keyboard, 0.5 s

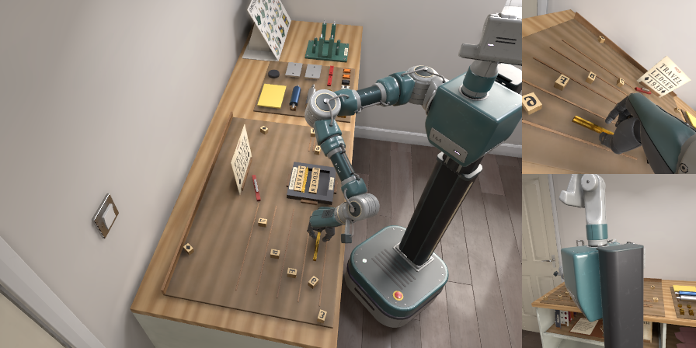R 165 1113 700, 0 100 1, -93 0 36, 9, tips 15 30 125, 16 64 125, 6 43 75, -10 40 66, -21 39 60. Base. Camera 2030, -2 75 66, 100 2 0

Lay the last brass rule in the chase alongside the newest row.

> a4 f14 k1 e1
